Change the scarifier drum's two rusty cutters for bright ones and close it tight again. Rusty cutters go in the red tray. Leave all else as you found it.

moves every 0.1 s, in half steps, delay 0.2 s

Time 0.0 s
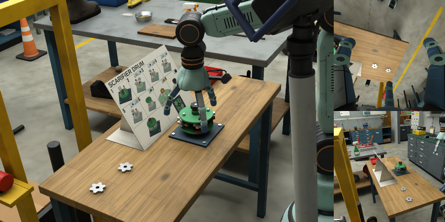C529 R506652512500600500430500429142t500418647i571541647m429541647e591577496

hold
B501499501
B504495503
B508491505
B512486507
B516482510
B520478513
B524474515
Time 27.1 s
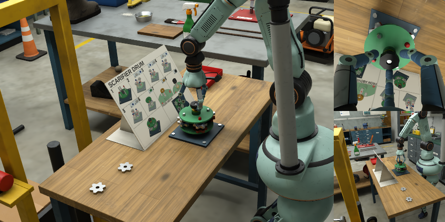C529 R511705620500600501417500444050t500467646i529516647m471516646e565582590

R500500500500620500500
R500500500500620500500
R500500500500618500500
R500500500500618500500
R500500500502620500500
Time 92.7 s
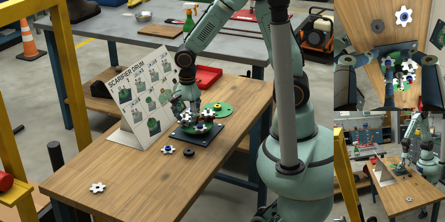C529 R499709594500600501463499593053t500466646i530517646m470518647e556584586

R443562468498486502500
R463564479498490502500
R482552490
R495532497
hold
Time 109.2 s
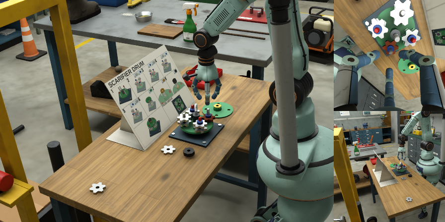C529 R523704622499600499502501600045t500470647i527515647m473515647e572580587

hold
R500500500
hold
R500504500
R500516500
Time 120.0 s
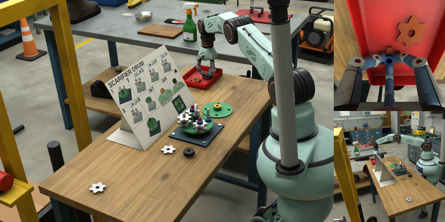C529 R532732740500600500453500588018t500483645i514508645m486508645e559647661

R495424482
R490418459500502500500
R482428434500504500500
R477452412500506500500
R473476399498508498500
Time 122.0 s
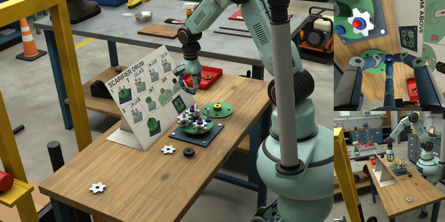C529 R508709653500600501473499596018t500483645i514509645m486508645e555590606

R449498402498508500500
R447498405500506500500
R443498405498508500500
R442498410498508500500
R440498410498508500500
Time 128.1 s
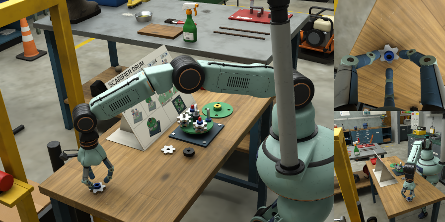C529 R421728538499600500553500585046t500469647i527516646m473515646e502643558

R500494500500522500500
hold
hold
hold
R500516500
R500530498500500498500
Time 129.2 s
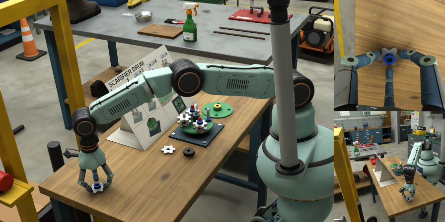C529 R421734538500600500571500571046t500469647i527516646m473515646e501648558

Rt500499500
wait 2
R500506500500500500500t500504500i496498500m504498500
hold
Rt500504500
Rt500499500i497498500m504498500
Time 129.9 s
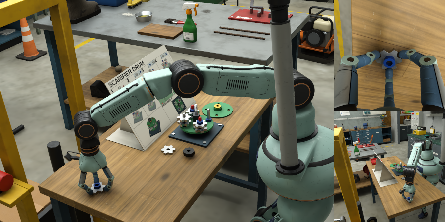C529 R421735537500600500571500571042t500471646i525515646m474514646e501648558

Rt500499500i497498500m504498500
Rt500502499i498499499m503499499
Rt500509497i491495496m510495496
Rt500515495i484491493m516491492
Rt500516494i482490491m518489491
Rt500514495i482490492
R502498502
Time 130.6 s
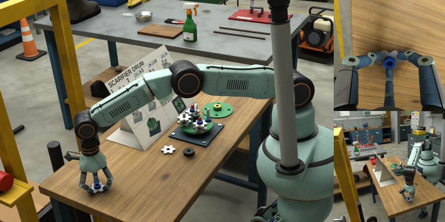C529 R421735537500600500571500571036t500473646i523513645m478513646e501648558

R502488502i483491493m517490492
R502470502i484491493
R507450505
R521442517
R541448532
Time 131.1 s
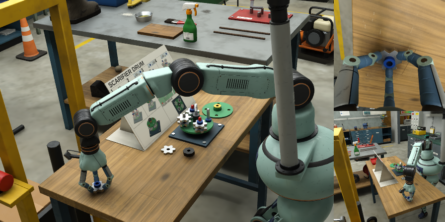C529 R421731538500600500571500571035t500474646i522513645m478512645e502643559

R560460548
R574468560
R581470567
R583468568500502498500
R585470570
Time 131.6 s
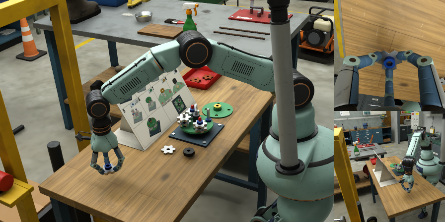C529 R435720550499600500571500571035t500474646i522512645m478512645e514618568

R585470570
R583470567
R583470567
R583470567
R583470570
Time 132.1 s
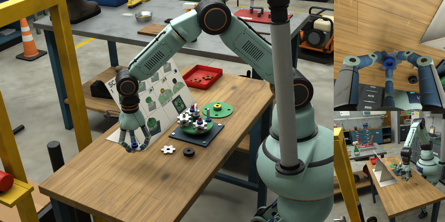C529 R458712568499600500571501570035t500474646i522512645m478512645e531599578

R583470568
R585470568
R583470568
R581472569502502498500
R581470569i483492492m517491492
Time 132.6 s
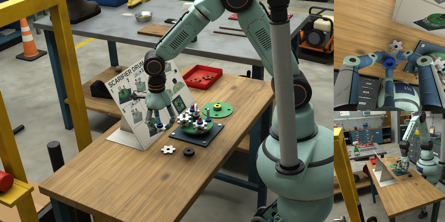C529 R481705587499600499571501570035t500474646i522512645m478512645e551587585

R581470567
R583470568
R583470568
R583476568
R583486570
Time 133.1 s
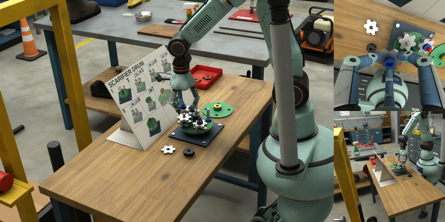C529 R503697606500600500572500569035t500475646i522513645m478512645e570580585

R572512564
R554546549500502500500
R535562531
R514554514502500498500
R505534505
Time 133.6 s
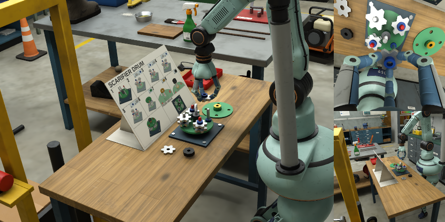C529 R522701622499600499573501569034t500475646i522513645m478513645e573579586

R500514502
R500502500
hold
hold
R500508500
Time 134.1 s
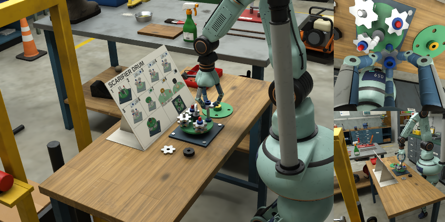C529 R523708623500600500572500569034t500475646i522513645m478512645e570580589

R498516500
R498520500500500502500
R500518500
R502516500
R500516500
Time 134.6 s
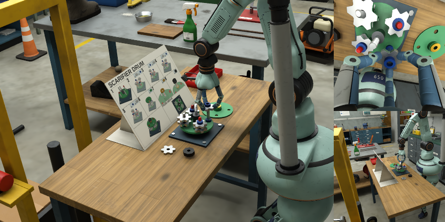C529 R523711623500600500572500569034t500475646i522513645m478512645e567581591

R500522500
R500526500
R500530500
R500534498
R500528500
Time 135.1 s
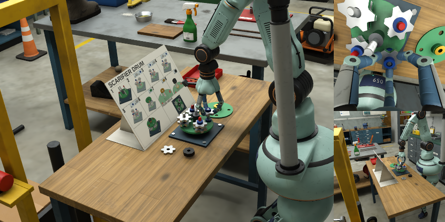C529 R523716623499600500572500569034t500475646i522513645m478512645e564583593

R500518500
hold
hold
R500500500
hold
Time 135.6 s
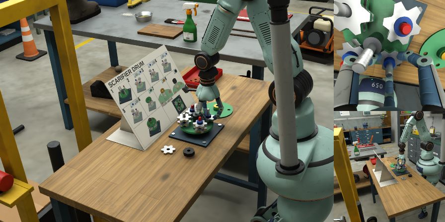C529 R523723623499600500572500569034t500475646i522513645m478512645e559585597

Rt500510496i487494495m513494495
Rt500503499i495498499m505498499
Rt500499500i501500500m499500500
R500502500t500498500i502501500m498501500
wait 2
R500498500
R500482500
R500466500
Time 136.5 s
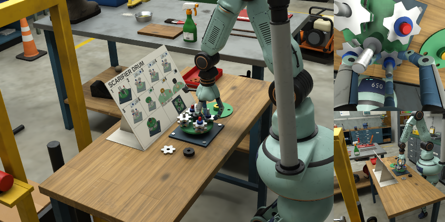C529 R523723623499600500572500569040t500472646i524514646m476514646e559585597

R500454500
R500446500t500499500i501500500m499501500
R500434500t500498501i501501501
R495424495500498498500i502501501m498501501
R477426481500488498500
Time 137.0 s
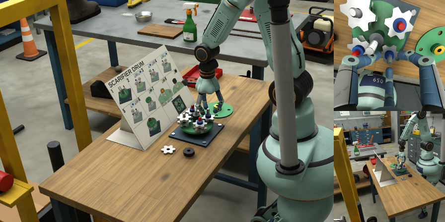C529 R523711623499600500572500569041t500472646i524514646m475514646e569581589

R455438466500476500500t500499500
R436476451500466500500
R427520444498462498500
R422544441498460500500
R425550442498460500500
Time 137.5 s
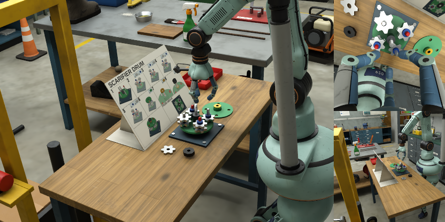C529 R513698614500600501557499582044t500470646i526515647m474515647e571580586

R426550440498460500500
R426552440498460502500
R429550444498460502500
R436550449500464502500
R445554458500470502500
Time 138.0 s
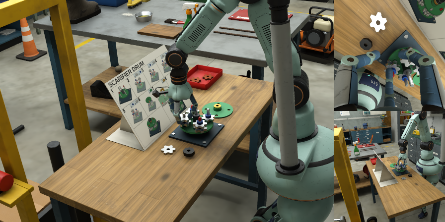C529 R493711598500600500523499597044t500470646i526515647m474515647e550587587

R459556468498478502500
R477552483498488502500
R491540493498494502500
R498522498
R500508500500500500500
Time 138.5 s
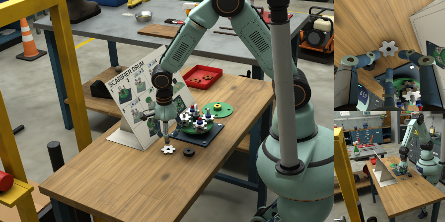C529 R481724589500600500503500600044t500470646i526515647m474515647e536595586

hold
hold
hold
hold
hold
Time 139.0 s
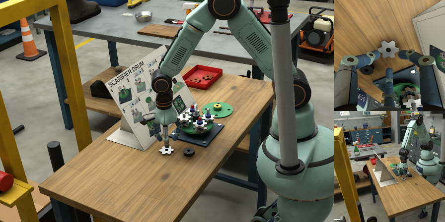C529 R481726589500600500502500600044t500470646i526515647m474515647e536596586

hold
R495490497500502500500i501500500
R489482492500504500500
R477486483500506500500
R468496474500510500500
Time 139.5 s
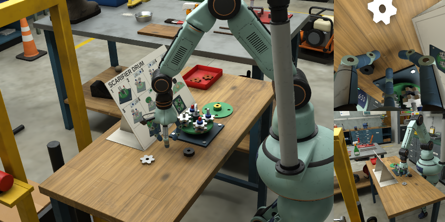C529 R481725589500600500503500600045t500470646i526515647m474515647e536595586

R461502471500512500500
R464504475500510500500
R475510483498506502500
R488516490498504502500
R495512497
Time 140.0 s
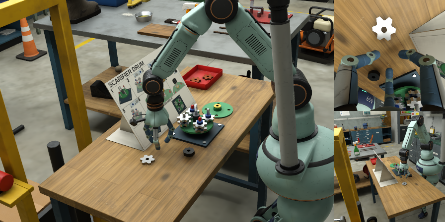C529 R472724582500600500512500599045t500470646i527515647m474515647e531598583

R498504498
hold
hold
R493492495
R482484489500502500500
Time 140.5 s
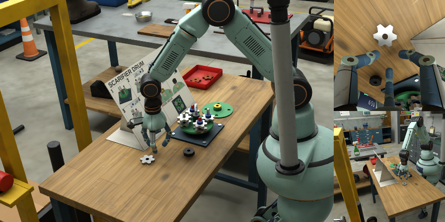C529 R471726581499600500513500599045t500470646i527515647m474515647e530599583

R468488478502506498500
R459498472502506498500
R464510475500504500500
R480516485500504500500
R491512493
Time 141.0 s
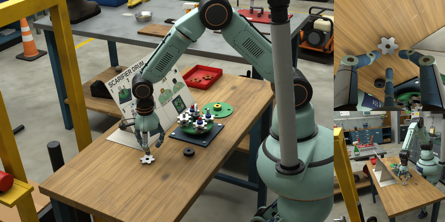C529 R464724576500600501516499599045t500470646i527515647m474515647e528601581

hold
R500500500
hold
R500502500
R500514500
R500528500498500502500
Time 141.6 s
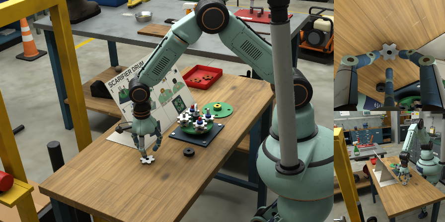C529 R462726575500600500518499598045t500470646i527515647m474515647e525604579

R500536500
R500536502
R500530500
R500520500
R500510500
